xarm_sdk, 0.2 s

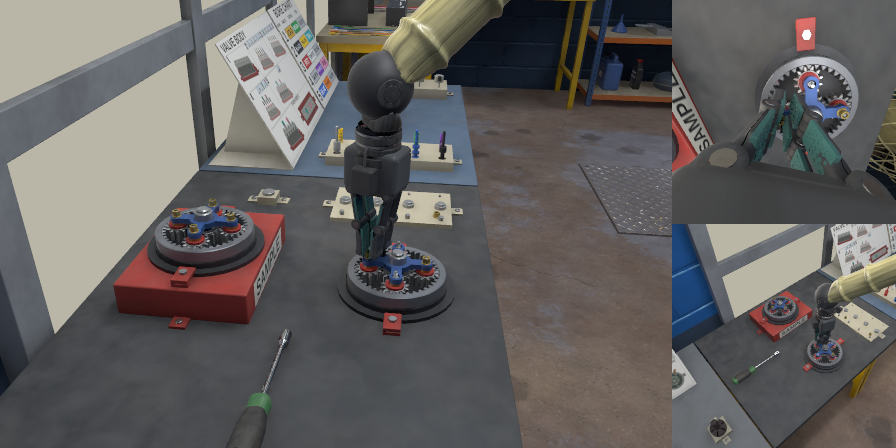R 679 -259 72, 1 0 -100, -99 15 0, 9. Base. Camera 456 475 509, 32 -82 -47, -93 -36 0
arm.set_servo_cartesian([679.4, -258.6, 72.1, -179.7, 0.1, -98.9])
arm.set_gripper_position(72)
base.move(0.0, 0.0, 0.0)

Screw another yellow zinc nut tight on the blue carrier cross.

arm.set_servo_cartesian([679.6, -259.0, 72.7, -179.7, 0.1, -98.4])
arm.set_gripper_position(149)
base.move(-0.1, 0.0, 0.0)
